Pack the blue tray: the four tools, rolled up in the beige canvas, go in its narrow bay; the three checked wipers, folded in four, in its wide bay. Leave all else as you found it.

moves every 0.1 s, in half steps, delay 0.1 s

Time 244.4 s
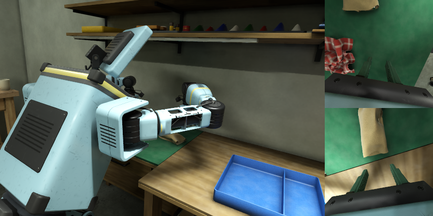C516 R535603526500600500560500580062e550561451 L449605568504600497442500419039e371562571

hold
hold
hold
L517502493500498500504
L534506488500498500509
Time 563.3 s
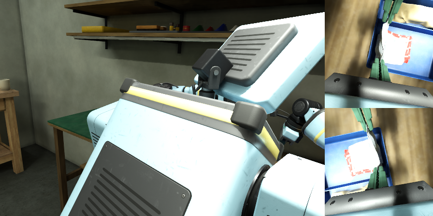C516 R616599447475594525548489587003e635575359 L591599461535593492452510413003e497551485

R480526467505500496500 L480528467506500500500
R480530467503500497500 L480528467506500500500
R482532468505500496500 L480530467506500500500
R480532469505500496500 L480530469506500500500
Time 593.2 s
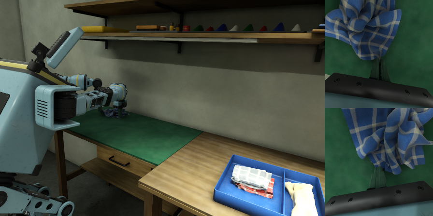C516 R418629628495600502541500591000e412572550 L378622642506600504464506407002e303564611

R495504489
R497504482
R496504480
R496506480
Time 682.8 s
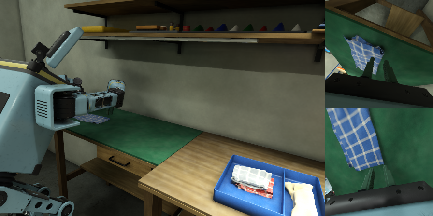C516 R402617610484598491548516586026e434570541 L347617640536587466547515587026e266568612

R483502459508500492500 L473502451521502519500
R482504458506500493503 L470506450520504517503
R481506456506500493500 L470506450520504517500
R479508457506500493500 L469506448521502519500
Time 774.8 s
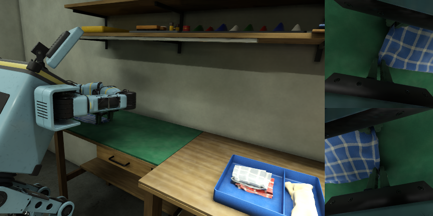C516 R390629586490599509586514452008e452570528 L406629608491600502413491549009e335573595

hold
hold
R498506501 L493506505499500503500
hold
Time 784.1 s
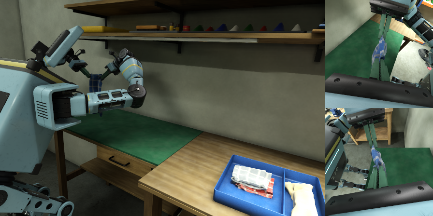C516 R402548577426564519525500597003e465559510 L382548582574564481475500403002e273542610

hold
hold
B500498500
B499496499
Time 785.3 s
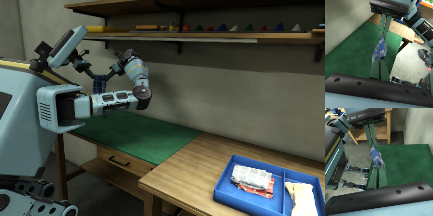C516 R412548568426564520526500596003e475559500 L393548574574564479473500404002e284542604

B496477495
B496475495
B495473495
B495472494
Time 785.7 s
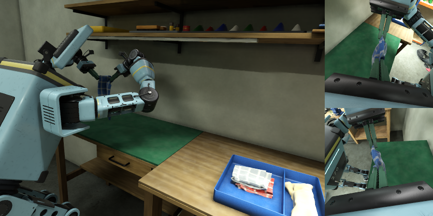C516 R422548560426564521528500596003e484559490 L403548566573564478472500404002e295542597

B495470493
B495469493
B494467493
B494466493
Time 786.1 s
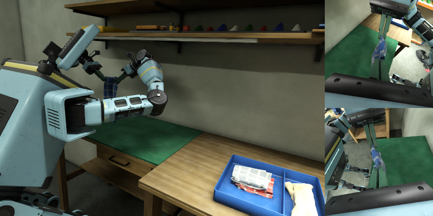C516 R435548549427564523530500595003e495559478 L416548555573564477470500405002e308542589

B494465493
B493464493
B493463492
B493462492
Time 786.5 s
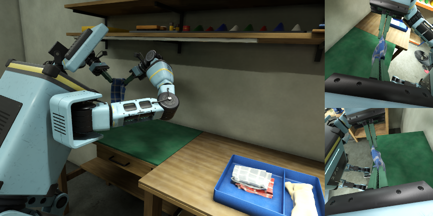C516 R449548536427564524532500595003e507559464 L430548542572564475467500405002e323542579

R502500499 B493462492
B493461492
B494461492
B493460492
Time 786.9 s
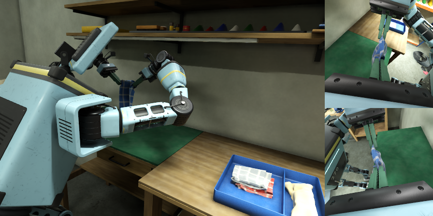C516 R464548522428564526534500594003e520560448 L445548529572564473465500406002e339542568

B493461492
B493461492
B493461492
B493461492
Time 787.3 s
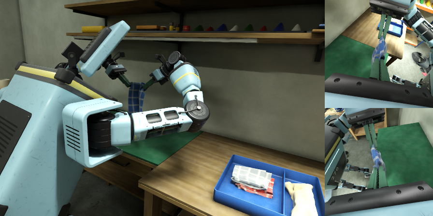C516 R478548507429564528537500593003e533560432 L460548514571564472463500407002e355542556

B493461492
B493461492
B493463492
B494464492
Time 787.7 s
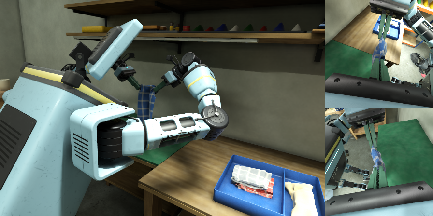C516 R493548492429564530539500592003e545560416 L474548500570565470461500408002e370542544

B494464492
B494466493
B494467493
B494468493
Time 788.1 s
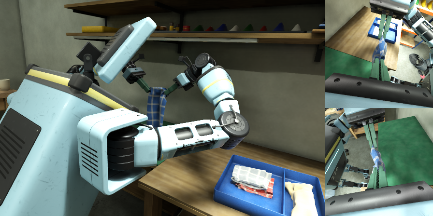C516 R505548478430564531541500591003e555560401 L486548487570564468458500409002e383542533

B495470494
B495471494
B495473494
B496474495
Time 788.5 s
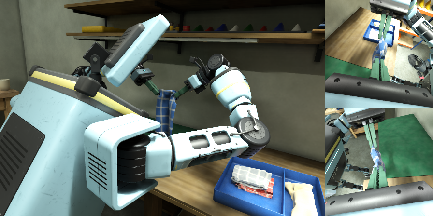C516 R515548466431564533543500590003e564560388 L497548475569564467457500410002e394542524

B496476495
B496478495
B496480496
B497482497
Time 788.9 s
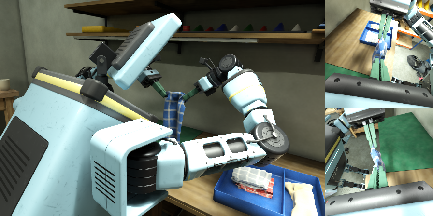C516 R523548457431564534544500590003e570560378 L504548466568564466455500410002e403542517

B497484497
B498486497
B498488497
B498491498
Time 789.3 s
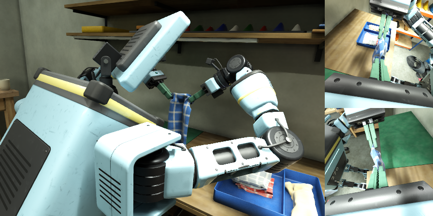C516 R527548451431564534545500589003e575560372 L509548461568564465455500411002e408542512

B499493498
B499495499
hold
B500498500
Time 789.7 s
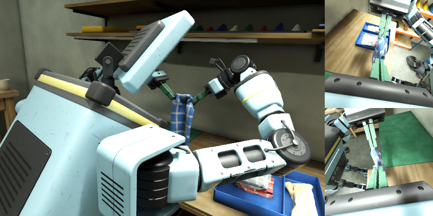C516 R529548449432564534545500589003e576560370 L511548458568565465454500411002e410542510

B502496500
B504492499
B506487499
B507483499
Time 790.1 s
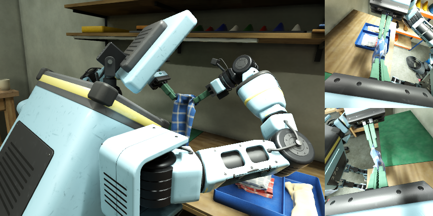C516 R532548448432564535545500589003e579560368 L514548458568564465454500411002e414542509

B509479498
B511475498
B512472498
B513469498
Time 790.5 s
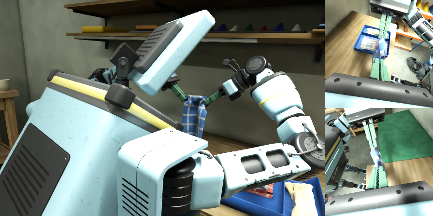C516 R544548444432564535546500589003e590560364 L526548453568564465454500411002e426542505

B514467497
B514465497
B515464497
B516464498
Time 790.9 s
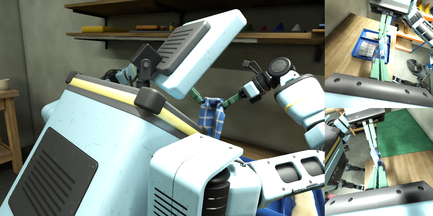C516 R560548437432564536547500588003e606560357 L542548447567564464453500412002e442542500

B516463497
B515464497
B515465497
B515466498
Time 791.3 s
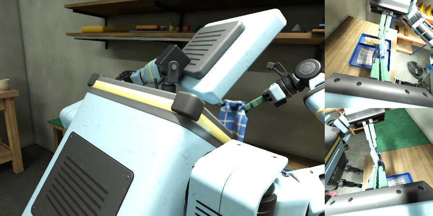C516 R578548431432564536547500588003e623560350 L560548440567564463452500412002e460542494

B514468498
B512471498
B510475498
B509478498
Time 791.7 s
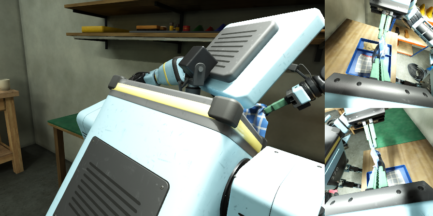C516 R592548425433564537548500588003e636560344 L574548435567565463452500412002e474542489

B508481498
B506486499
B504491500
B503495500
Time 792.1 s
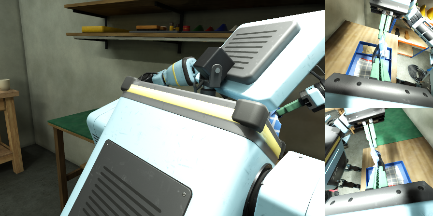C516 R599548422433564537548500588003e642560341 L581548432567565463451500413002e482542487

hold
hold
hold
hold
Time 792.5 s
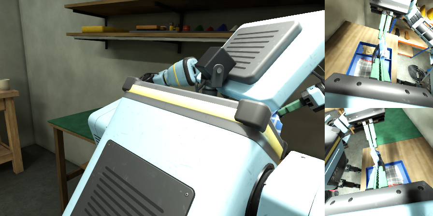C516 R599548422433564537548500588003e643560341 L581548432567564463451500413002e482542487

hold
hold
R500500500
hold
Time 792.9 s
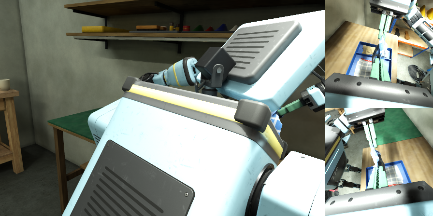C516 R599548422433564537548500588003e643560341 L581548432567564463451500413002e482542487

hold
hold
hold
hold
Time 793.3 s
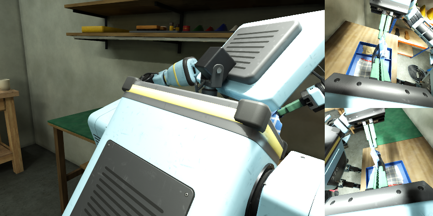C516 R599548422433564537548500588003e643560341 L581548432567564463451500413002e482542487

hold
hold
hold
L500500500
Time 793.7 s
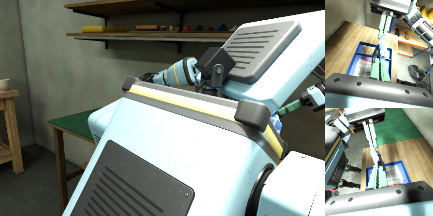C516 R599548422433564537548500588003e643560341 L581548432567564463451500413002e482542487

hold
hold
R503500503497500493500 L497502508503500507500
R506502508492500486500 L495502513508500514500
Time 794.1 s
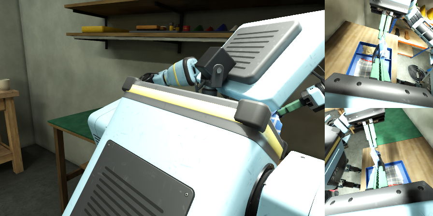C516 R599548422434566536548500588003e643559342 L581548433565566463451500413002e483542487

R504502509492500486500 L495502513508500514500
R505502507495502487500 L495502513507500510500
L497500508505500507500
R503500501499500498500
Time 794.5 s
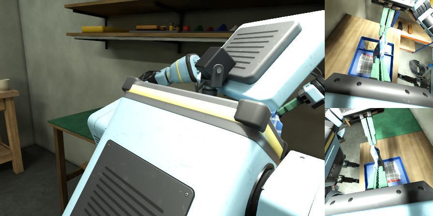C516 R600548424440573533549500587003e642555345 L580548435560573467451500413002e485539486

R502500499
L498500501
hold
hold
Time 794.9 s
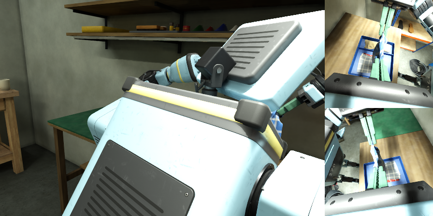C516 R600548424440573533548500588003e641555345 L580548435560573467451500413002e485539486

hold
R504500498 L497500503
R506500498 L495500504
R507498497 L494500502
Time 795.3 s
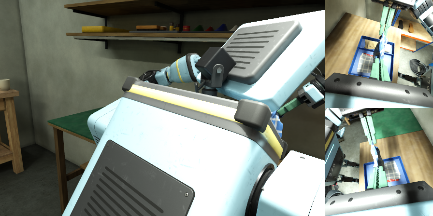C516 R600548424440573533548500588003e642555345 L580548435560573467451500413002e484539486

R500500500 L500500500
R498500501
hold
hold
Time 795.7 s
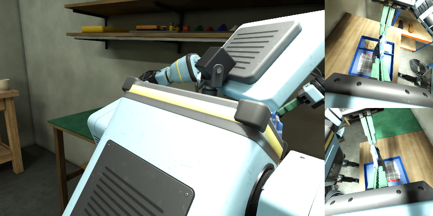C516 R600548424440573533548500588003e641555345 L580548435560573467451500413002e484539486

hold
hold
hold
hold
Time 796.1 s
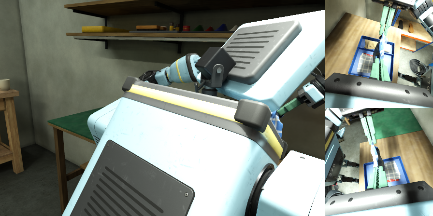C516 R600548424440573533548500588003e641555345 L580548435560573467451500413002e484539486

hold
hold
hold
hold
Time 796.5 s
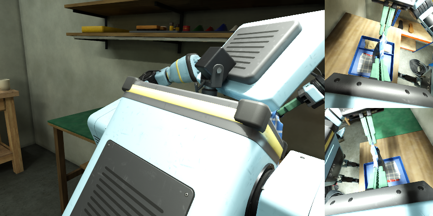C516 R600548424440573533548500588003e641555345 L580548435560573467451500413002e484539486

hold
hold
hold
hold
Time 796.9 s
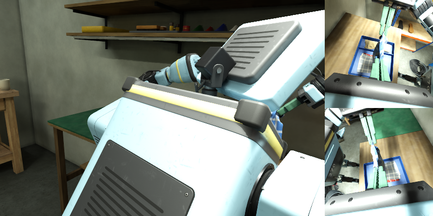C516 R600548424440573533548500588003e641555345 L580548435560573467451500413002e484539486

hold
hold
hold
hold
